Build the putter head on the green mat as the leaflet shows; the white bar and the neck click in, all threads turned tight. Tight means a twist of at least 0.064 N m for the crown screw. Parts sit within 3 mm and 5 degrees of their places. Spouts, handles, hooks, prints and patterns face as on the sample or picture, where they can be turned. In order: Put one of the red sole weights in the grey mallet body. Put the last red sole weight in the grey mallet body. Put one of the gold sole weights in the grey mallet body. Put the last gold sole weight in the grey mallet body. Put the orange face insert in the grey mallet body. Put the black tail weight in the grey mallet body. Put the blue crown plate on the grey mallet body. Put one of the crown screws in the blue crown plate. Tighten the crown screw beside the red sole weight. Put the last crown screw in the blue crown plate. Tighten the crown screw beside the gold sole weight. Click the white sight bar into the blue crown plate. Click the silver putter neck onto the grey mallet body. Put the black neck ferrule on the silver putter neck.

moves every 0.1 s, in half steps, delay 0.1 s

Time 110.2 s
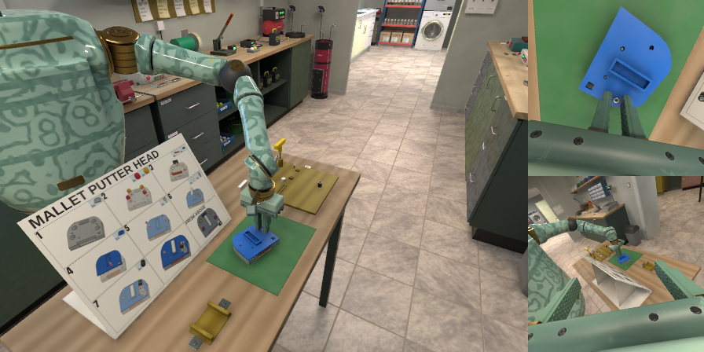C534 R356549320586527543540514410110e263576336 L499649402501600499408501539016e480556461

L500500500500384500500
L500498500500382500500
L500500503500382500500
L500500503500384500500
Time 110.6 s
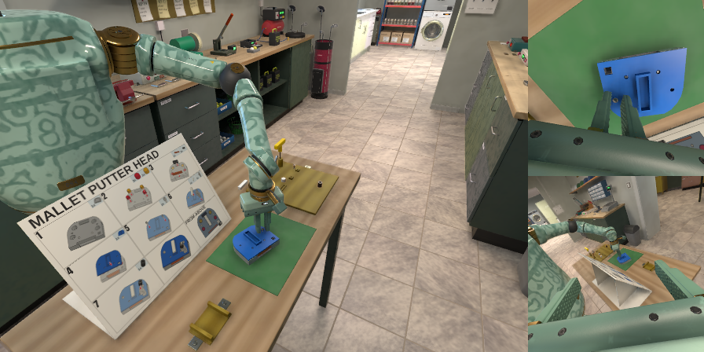C534 R356549320586527543540514410110e263576336 L499649402501600499410500457016e479559463

L499500502500384500500
L500498500500384500500
L500498500501384498500e499504504
L499500502501382498500
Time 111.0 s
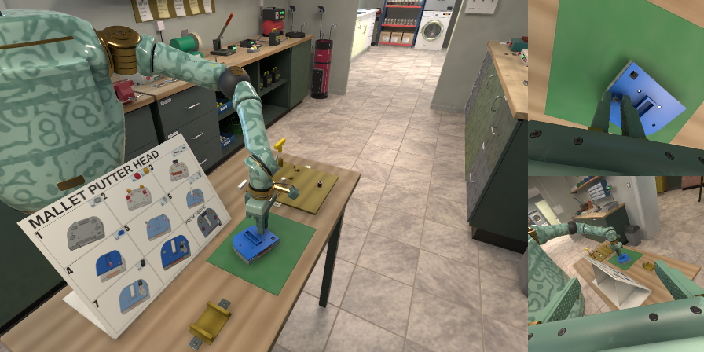C534 R356549320586527543540514410110e263576336 L499649403500600499473499404016e479561464

L499500502498384499500
L499500502500384500500
L499500502500386500500
L498500499500400500500
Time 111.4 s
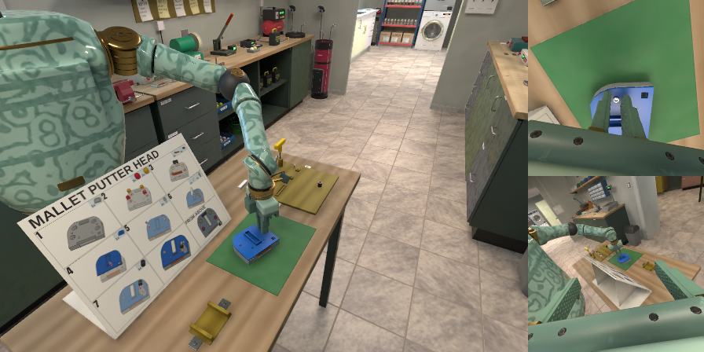C534 R356549320586527543540514410110e263576335 L499649403501600499555499416016e478563465

L500500500500420500491
L500498500500454500500
L499498502500484500500
hold
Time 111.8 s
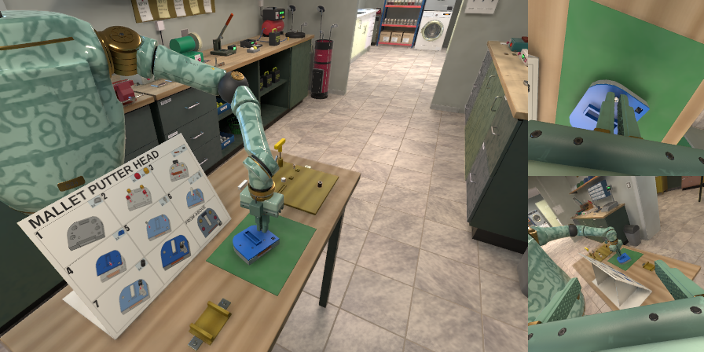C534 R356549320586527543540514410110e263576335 L499649403501600500592499460007e477565466

L499498502500506500500
L499500502500532500500
L500500500500562500500
L500500500500588500500
